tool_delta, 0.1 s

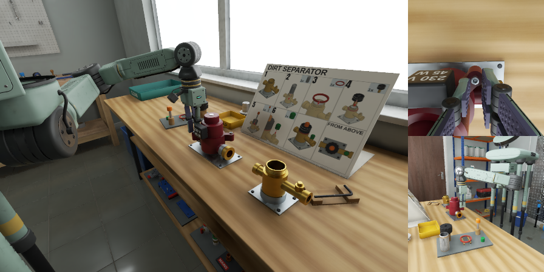R -51 295 655, 0 100 0, -55 0 84, 14. Base. Camera 390, -3 45 89, 100 7 0

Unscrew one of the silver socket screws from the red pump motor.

R500499500500500501501 B500500500
